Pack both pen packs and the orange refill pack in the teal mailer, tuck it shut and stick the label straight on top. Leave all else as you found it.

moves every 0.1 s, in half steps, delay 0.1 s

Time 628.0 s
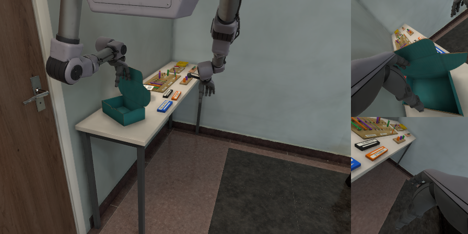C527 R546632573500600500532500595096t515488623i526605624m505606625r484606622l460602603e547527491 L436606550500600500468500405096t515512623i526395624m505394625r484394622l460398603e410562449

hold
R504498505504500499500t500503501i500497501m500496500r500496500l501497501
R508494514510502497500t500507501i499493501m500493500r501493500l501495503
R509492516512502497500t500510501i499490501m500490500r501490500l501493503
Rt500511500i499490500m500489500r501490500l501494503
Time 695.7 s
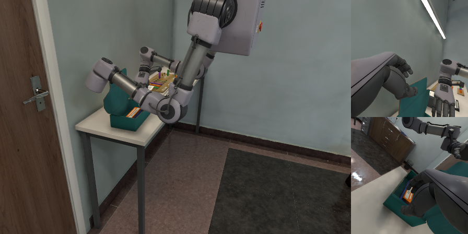C527 R462634564497598483486483402043t515518624i523576625m505576625r487575622l466575609e534588559 L429589529531548582558559444037t515479625i523428625m505428626r487427622l466427609e501592444

R502534499t500505500i500498500m500499500 L492536502503500510500
R500534500t500501500i500498500m500499500 L494534502503500510500
R500532500i500498500 L496530501503498510500
R500528500t500505499i500496499m500497499 L500524500501498510500
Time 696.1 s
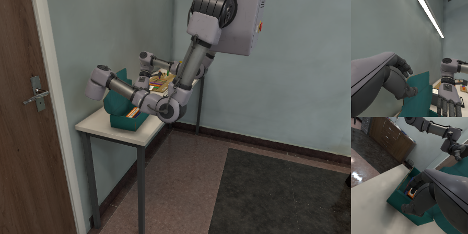C527 R463641564497598483486483403037t515521624i523573625m505574625r487572622l466573609e533588560 L428596529528548583554564445037t515479625i523428625m505428626r487427622l466427609e501592445

R500522500500500500500t500501500i500499500m500499500 L502522499500500508500
R500512500m500499500 L502514499
hold
R500500500t500499500
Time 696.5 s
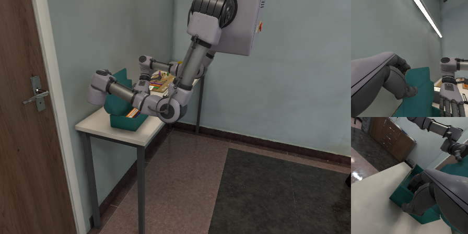C527 R463644564497598483486483403034t515523624i523572625m505572625r487572622l466573609e533587560 L428599529525549584551567446037t515479625i523428625m505428626r487427622l466427609e501592445

hold
Rt500502500i500498500m500499500r500497500l500498500
Rt500505500i500495500m500495500r501494500l501495500
Rl501495500
Rt500504500i500495500m500495500r501494500l501495500
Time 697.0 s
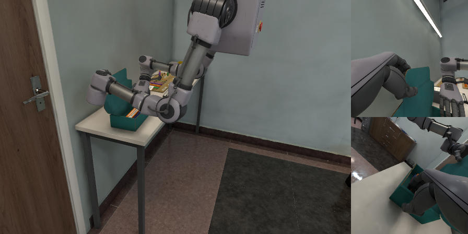C527 R463644564497598483486483403028t515525624i522568625m505569625r487568622l467570609e533587560 L428600529525549584551567446037t515479625i523428625m505428626r487427622l466427609e501592445

Rt500504500i500495500m500495500r501494500l501496500
Rt500504500i500495500m500495500r501494500l501496500
Rt500504500i499495500m500495500r501494499l501496500
Rt500504500i499495500m500495500r501494499l501496500
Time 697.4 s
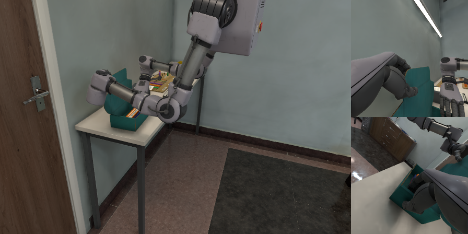C527 R463644564497598483486483403017t515530624i522563625m505563625r488561622l468564609e533587560 L428600529525549584551567446037t515479625i523428625m505428626r487427622l466427609e501592445

Rt500504500i499495500m500495500r501494500l501496500
Rt500504500i499494500m500495500l501496500
Rt500499500i499494500m500495500r500495500l501496500
Rt500499500m500495500l501496500
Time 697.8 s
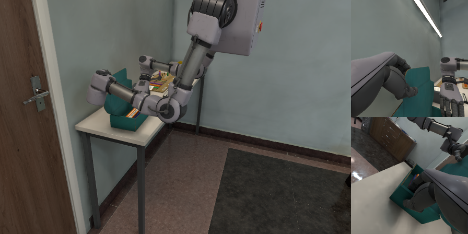C527 R463644564497598483486483403008t515533625i521557626m505557625r489554622l469559609e533587560 L428600529525549584551567446037t515479625i523428625m505428626r487427622l466427609e501592445

Ri500499499m500495500l501496500
Rt500508498i500496498m500500499r500497500l501494500
Rt501516495i499493497m500499498l501494500
Rt502522492i499489496m500497497r500498499
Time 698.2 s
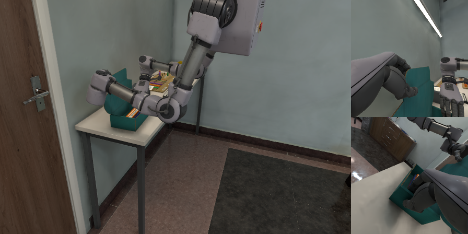C527 R463644564497598483486483403006t515533624i521555625m505554625r489552622l471553609e533587560 L428600529525549584551567446037t515479625i523428625m505428626r487427622l466427609e501592445

Ri499488496m500496498r500496498
Rr500495498
Rt502520493r500496498l500498499
hold
hold
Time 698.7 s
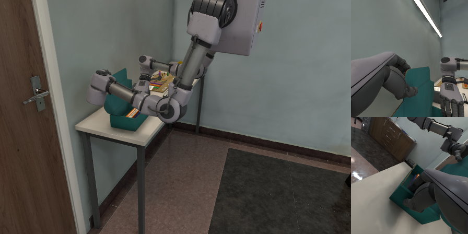C527 R463644564497599483486483402005t515534624i521554626m505554625r489551622l471551609e533587560 L428600529525549584551567446037t515479625i523428625m505428626r487427622l466427609e501592445

L504502499503500512500
Rl499500500 L508502498507500523500
L510502497509500531500
L512502499510500537500
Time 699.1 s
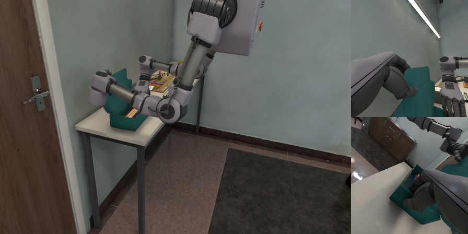C527 R463644564498599483486483402004t515534624i521554626m505553625r489551622l471551609e533587560 L429600529520549585544573448037t515479625i523427625m505428626r487427622l466427609e502593443

L514502498511502538500
L516502498511502538500
L515504496511500538500
L517504495512500540500
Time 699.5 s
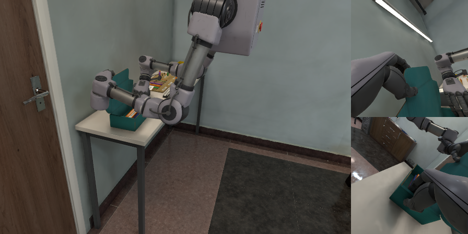C527 R463644564497599483486483403004t515534624i521554626m505554625r489551622l471552609e533587560 L431600529508546589522586454037t515479625i523427625m505428626r487427622l466427609e503593441

L517504495512500540500i500501500
L517504495512500540500
L517504495511500538500t498499500
L515504496509502539500t497499499
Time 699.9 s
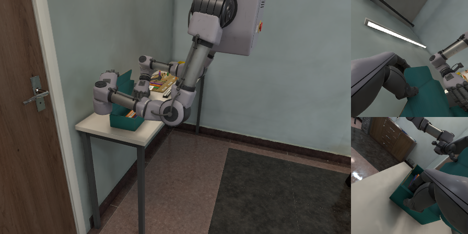C527 R463644564497598483486483403004t515534624i521554626m505554625r489551622l471552609e533587560 L434601528495539592497592461038t517480625i523427626m505428626r487427622l466427609e505593440

L513506496509502539500
L513506496512500540500t495498499i500502500
L513508496512500540500i500503499
L513508496512500540500t494498499
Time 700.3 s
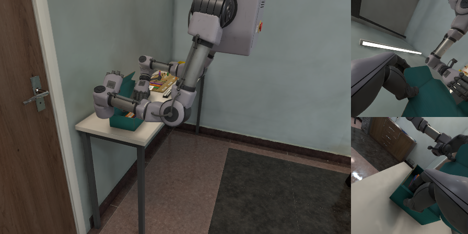C527 R463644564497598483486483403004t515535624i521555626m505554625r489551622l471552609e533587560 L437601527485529595472590468038t518480624i523427626m505428626r487427622l466427609e504593439

L512510497510502541500
L512510497510502541500t494498500
L510512497510500543500t496499500i500501500m500501500r500501500l500501500
L510516497512500540500t499496500i500502500m500502500r500504500l501504500
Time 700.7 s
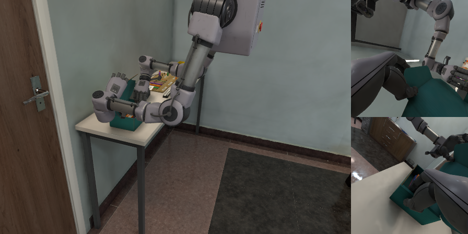C527 R463644564497598483486483403004t515535624i521555626m505554625r489551622l471552609e533587560 L439603526480517596448581474036t516479624i523427625m505428626r487427622l466427609e503593440

L510528497511500538500t499493499i500504500m500503499r500505500l501505500
L508540498507500533500t499495499i500503500m500501499
L496550501505500524500i500504500m500499500r500497500l499497500
L485554504501500512500t500501500m500501500r500498500l500499500
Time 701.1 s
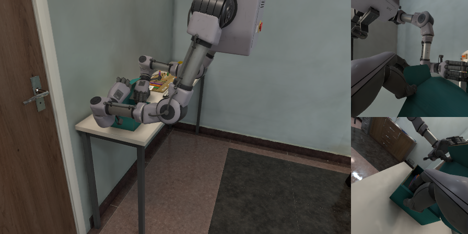C527 R463644564497599483486483403004t515535624i521555626m505554625r489551622l471551609e533587560 L441608526476505597430568480029t516472623i523426626m505430625r487432622l467431609e499592444

L475554507500500506500t500503500r500504500l501504500
L474540510496500501500t500506501i500504499m500498500r500498500l500498500
L488502503495500489500i500505499
Rm500497499 L505464496491500476500i500505499m500498500
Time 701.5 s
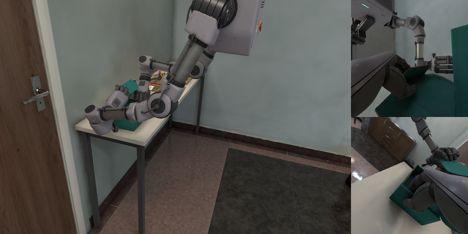C527 R463644564497599483486483403004t515535624i521555626m505554625r489551622l471552609e533587560 L436616527476503597427566480035t516476624i523425626m505428625r487431622l467430609e492589449

L510446491488500466500
L501446487490500463500i500505499
L487458470490500465500
L481468447491500469500
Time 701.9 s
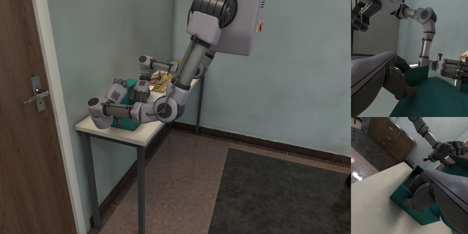C527 R463644564497598483486483403004t515535624i521555626m505554625r489551622l471551609e533587560 L437607526479515597443579475036t515478624i523429625m505427625r487428622l467427609e500592440

L479480433493500475500i500501500
L480490439497500482500i500499500
L487496462499500490500i500498501
hold
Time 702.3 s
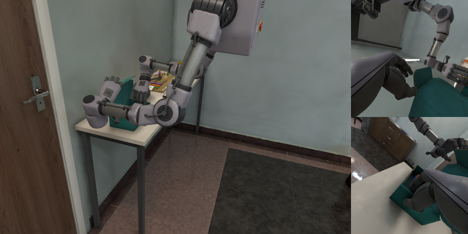C527 R463644564497598483486483403004t515535624i521555626m505554625r489551622l471551609e533587560 L433604513482522596457586472035t515479624i523430625m505427625r487428622l467427609e498589430

L500500500
Li500499500
Rt502515495i499490496m500498499 L499500498498500501500t500502500i500498500m500499500r500498500l500498500
Rt501505499i500497499m500499500r500499500 L501502489494498502500t500505500i501494500m500495500r500495500l499495500
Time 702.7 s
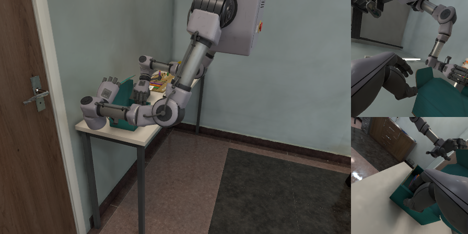C527 R463644564497598483486483403004t515535624i521555626m505554625r489551622l471551609e533587560 L433604513482522596457586472036t515479624i523428626m505427625r487427622l467427609e498589430

R500498500t500499500i500501500m500501500r500501500 L501506481491496505500t500509500i501492500m500492500r499492500l498492500
Rl500501500 L501510468485496506500t500511500i501490500m500490500r499490500l498493500
R500496500i500501500m500501500r500501500l500502500 L500510465481496507500t500511500i501489500m500489500r499489500l498490500
R500494500t500500499i500501500m500501500r500501500 L499512461479494508500t500511500i501489500m500489500r499489500l498492500
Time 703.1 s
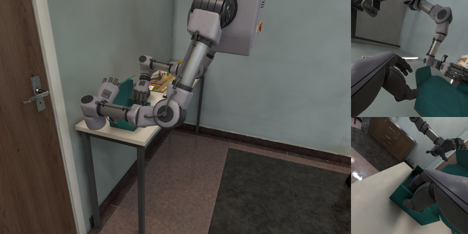C527 R463644564497598483486483403008t515532624i521557626m505555625r489552622l471552609e533588560 L433605508479529593455582464056t515489624i524418626m505418625r486418622l465418610e500588423

R502490499t500498500i500503500m500503500r500503500l499504500 L499514461479494508500t500511500i501489500m500489500r499489500l498492498
R508476498t500494500i501507499m500508500r499508499l499505500 L497514461480494510500t500511500i501490500m500489500r499489500l498491496
R512460499t500491500i501511499m500511500r499515500l497513500 L494514464480494510500t500511500i501490500m500489500r499490500l498490496
R527452513502500508500t500490500i501512499m500512500r499511500 L493514467482494509500t500511499i501490499m500489500r499491500
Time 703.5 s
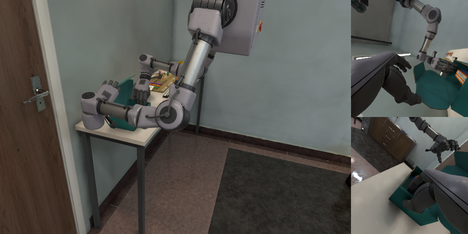C527 R464640564497598483486483403017t515529624i522561626m505560625r488558621l470557609e535588559 L432608500473541587452572451085t515503624i525403626m505403625r485403622l463409608e502585415

R540452530504502515500t500489500i501511500m500512500r499512500l497514500 L491514469482492509500i501493499m500492500r499492500l499493497
R549466546504504522500t500489500i501510500m500512500r499510500l498512501 L490514474480492512500t500504499l499495497
R543482556505504526500t500489500i501510500m500511500r499511500l498512500 L489514476480492512500
R528488561506502527500t500489500i501511500m500511500r499513500l497513500 L486514479482492511500
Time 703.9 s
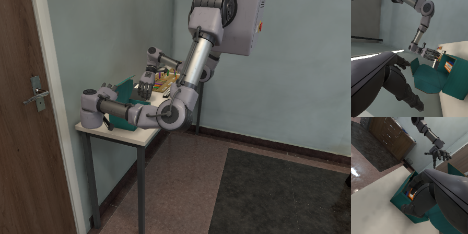C527 R471632571485598486486484402045t515516624i523576625m505576625r487574622l466574610e549593564 L430611493465550579450561439096t515512623i526396625m505394625r484394622l461401605e503582409

R513488561506502529500t500489500i501511500m500511500r499513500l497512499 L482514480482492511500
R501486562506502529500t500489500i501511500m500511500r499513500l498511499 L480512483482492511500
R493486564506504529500t500489500i501511500m500511500r499512500l498509498 L479512485483492513500
R483484565506504529500t500489500i501511500m500511500r499511500l498508497 L478512488483492513500
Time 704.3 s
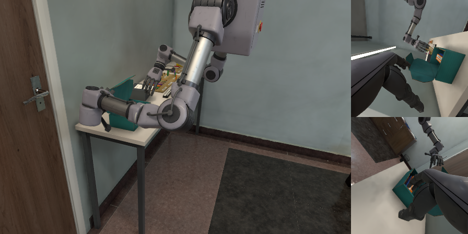C527 R472629583465593491488486402073t515502624i524590625m505590625r485590622l463590609e560593576 L426615489457557570449549429096t515512623i526396625m505394625r484394622l461401605e504581407

R478484562506504529500t500489499i501509500m500511500r499510500l498508496 L474512491483490513500
R471482560506504529500t500492499i501507500m500511500r499508500l498507497 L474512495483490513500
R469484559508504529500t500495499i501505500r499507500 L473510499484490515500
R465484554508504529500i500504499r500505500l499506497 L471510502484490515500
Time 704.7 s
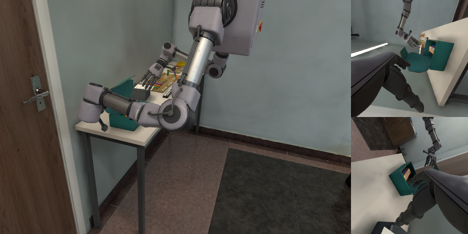C527 R467625596447584496488487402096t515489623i526602625m505604625r484602622l461597606e563590586 L421617487447560560450535421096t515512623i526396625m505394625r484394622l461401605e505582409

R461486546506504529500 L470508504485492515500
R457488537506504529500 L469508507485492515500
R450490529506504529500 L467506509486490516500
R442492515508504527500 L470506511486490516500
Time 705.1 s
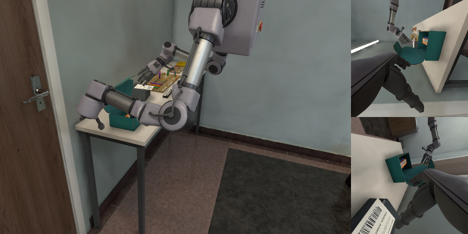C527 R458622606430572502487490401096t515488623i526604625m505606625r484606622l460602603e561587590 L414619488437559550452521415096t515512623i526396625m505394625r484394622l461401605e505586415

R438494503508502527500 L474506510487492514500
R447496496507502523500 L479506506490494509500
R462496496503502518500 L485504504493496506500
R480498497
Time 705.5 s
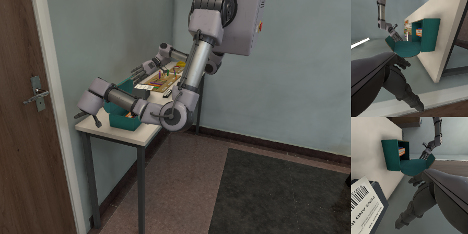C527 R446620607419559506487492401096t515488623i526604625m505606625r484606622l460602603e555587588 L408620489430557542455510411096t515512623i526396625m505394625r484394622l461401605e505588421

L498500501499500502500
hold
hold
R496500487 L504500515
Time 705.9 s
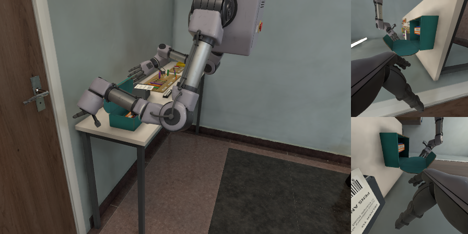C527 R444620607418557506487492401096t515488623i526604625m505606625r484606622l460602603e554587588 L408620489429557541455508411096t515512623i526396625m505394625r484394622l461401605e505588421

R492500473 L510500528
R502500470500502500500 L520500526500498500500
R518502476 L528502511
R532504480500502500500 L537504500500498500500
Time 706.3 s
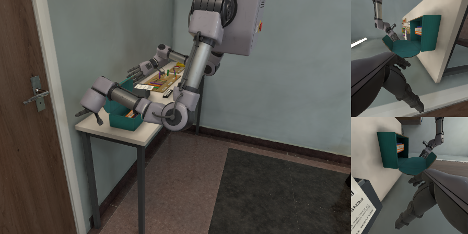C527 R444620602418557507486492401096t515488623i526604625m505606625r484606622l460602603e556590584 L410620493428557541456508411096t515512623i526396625m505394625r484394622l461401605e509591425

R534504482500502500500 L541504497500498500500
R534506482500504500500 L538506495500496500500
R533508478m500503499 L539508497
R530510475500502500500m500505499 L540508503500496500500m500496499
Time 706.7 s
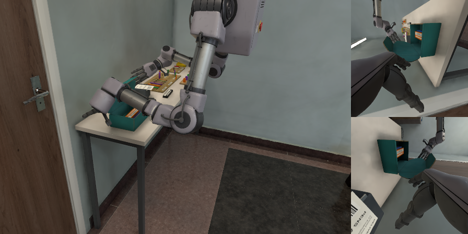C527 R451621599418557508484492402096t515488623i526604625m505602626r484606622l460602603e564591582 L418621492428556539457508410096t515512623i526396625m505398626r484394622l461401605e516591422

R527510471500504500500m500507499 L540510507m500494498
R524512466502506499500m500508498 L537510512498496501500m500492498
R521510465502506499500m500507498 L538510516498494501500m500492498
R519510463502508499500 L537510519500492500500m500494499
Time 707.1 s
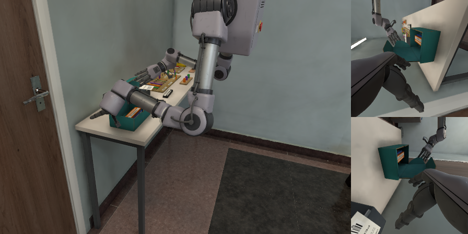C527 R456623593418557511481492402096t515488623i526604625m505606625r484606622l460602603e571594576 L425622494427556538459508409096t515512623i526396625m505395625r484394622l461401605e525593424

R517510464500510500500m500504499 L533510522500490500500
R512510461500510500500 L530510525500488500500
R508510462500510500500m500502500 L529510529498488501500
R504508462502512499500m500501500 L526510532500490500500m500499500
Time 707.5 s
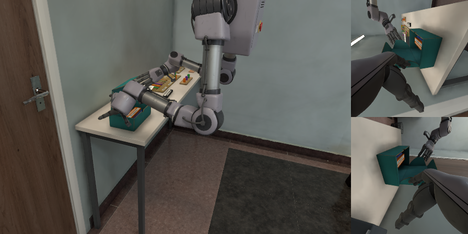C527 R459624586419557516475492403096t515488623i526604625m505609625r484606622l460602603e574596565 L432624498424556533466509406096t515512623i526396625m505392625r484394622l461401605e535595434

R501508458502512499500 L524508533500490500500
R492504459500508500500m500499500 L518504534500492500500m500499500
R488500466500504500500 L510500535498494501500m500499500
R490498480 L503500524m500499499
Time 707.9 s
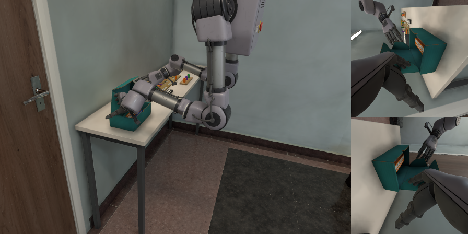C527 R459626578421557521469492405096t515488623i526604625m505607625r484606622l460602603e573597553 L436626504422557528472508404096t515512623i526396625m505392625r484394622l461401605e542595447

L501500510m500500499
Rr500501499
Rm500501500r500502499
Lm500499500r500499499
